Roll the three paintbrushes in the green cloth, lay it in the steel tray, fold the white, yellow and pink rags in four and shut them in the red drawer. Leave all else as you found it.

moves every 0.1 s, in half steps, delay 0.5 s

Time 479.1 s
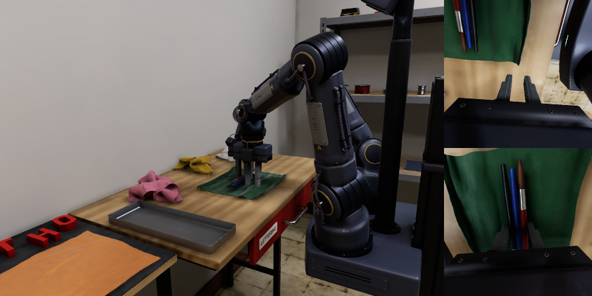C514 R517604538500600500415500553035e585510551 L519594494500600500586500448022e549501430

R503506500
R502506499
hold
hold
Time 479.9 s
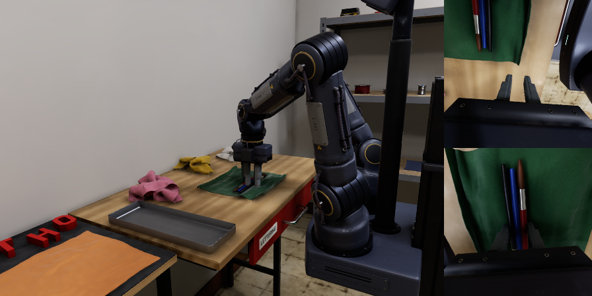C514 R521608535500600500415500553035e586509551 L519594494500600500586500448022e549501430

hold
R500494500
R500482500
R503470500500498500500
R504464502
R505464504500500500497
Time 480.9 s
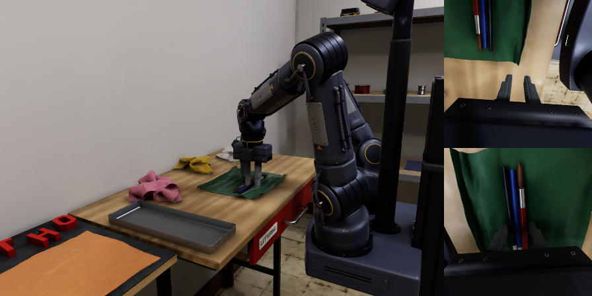C514 R521605535500600500415500552041e588508551 L519594494500600500586500448022e549501430

R543490521 L506502505
R552492524500498500497 L508502507500500500503
R557494528 L508502507
R564494530500500500497 L508502507
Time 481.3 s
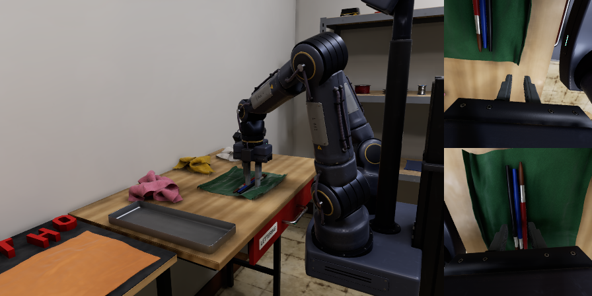C514 R523599536500600500415500552038e592507552 L519594494500600500586500448022e549501430

R572496534 L509504509
R579496537500500500497 L511504509
R583496539 L511504509
R578498535 L509504509
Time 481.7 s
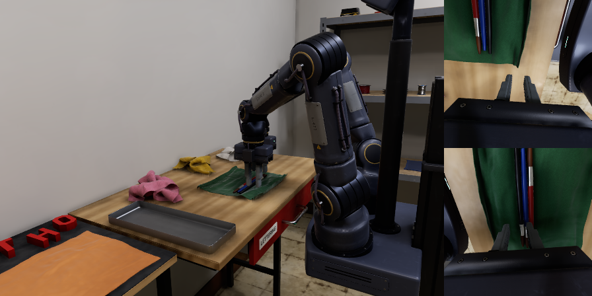C514 R532598541500600499415500552032e601504554 L520595495500600500586500448022e548501431

R547500520
hold
R500498500
hold
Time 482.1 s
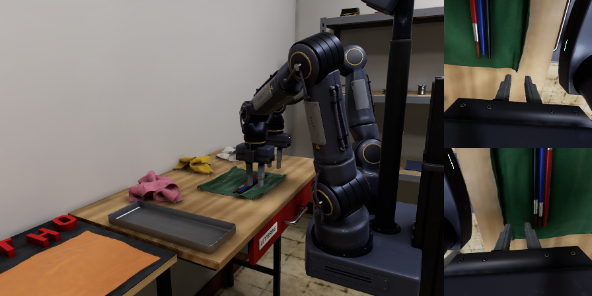C514 R547597548500600499414500552026e616502556 L522596497500600500586500448025e548501433

R502506499 L500506500
R499526498 L499526506
R497542500 L499542508
R498542501 L498542507e490500537
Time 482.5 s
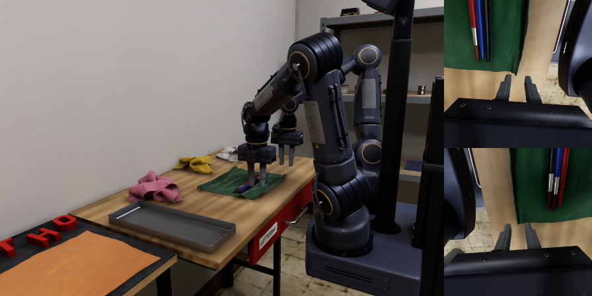C514 R557597553500600499414500552026e626502556 L523597499500600500586500448025e547501434

R502534499 L498534504
R500524497 L501524502
R500516497 L502518499
R502512499 L502512499
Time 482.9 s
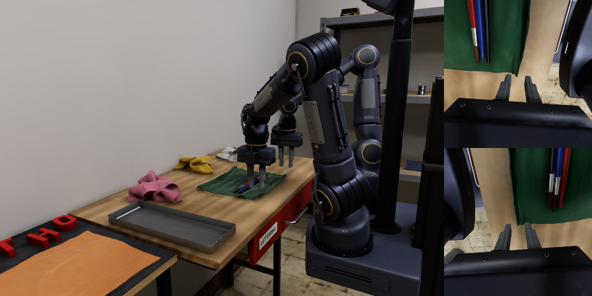C514 R557599553500600499414500552026e625502557 L523599499500600500586500448025e546501436

R503508500 L502506499
hold
hold
R500500500500500500494 L500500500500500500494
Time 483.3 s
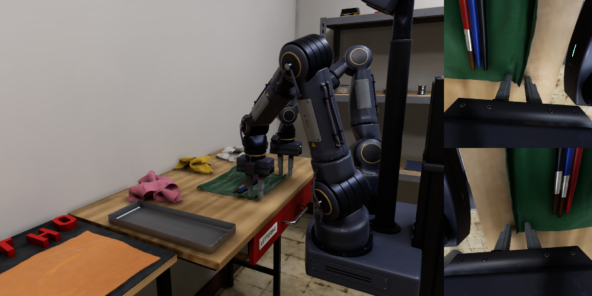C514 R556607553500600499414500552026e619502558 L522607501500600500586500448025e544501442

hold
R502500499
hold
hold
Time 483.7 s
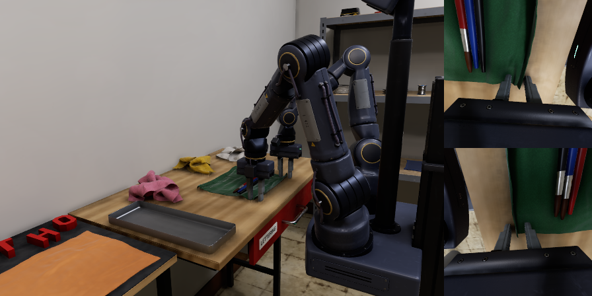C514 R556609553500600499414500552026e618502558 L522609501500600500586500448025e544501443

hold
hold
hold
hold
